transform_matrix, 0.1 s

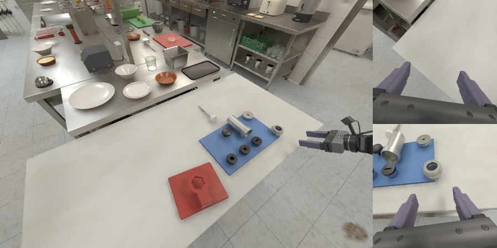R 330 -685 81, 74 20 -64, 25 -97 -1, 70. L 487 413 318, 44 -32 -84, -77 -62 -16, 94. Base. Camera 230 -33 615, 59 -28 -76, -43 -90 0
right matrix: 0.626 0.250 0.739 0.330 0.155 -0.968 0.197 -0.685 0.764 -0.009 -0.645 0.081; gripper: 0.070
left matrix: 0.467 -0.768 0.438 0.487 -0.717 -0.619 -0.320 0.413 0.517 -0.164 -0.840 0.318; gripper: 0.094
base: 0.000 0.000 0.000

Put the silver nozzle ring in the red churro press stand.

right matrix: 0.625 0.249 0.740 0.362 0.155 -0.969 0.195 -0.677 0.765 -0.007 -0.644 0.073
left matrix: 0.467 -0.768 0.439 0.487 -0.717 -0.619 -0.320 0.413 0.517 -0.165 -0.840 0.318
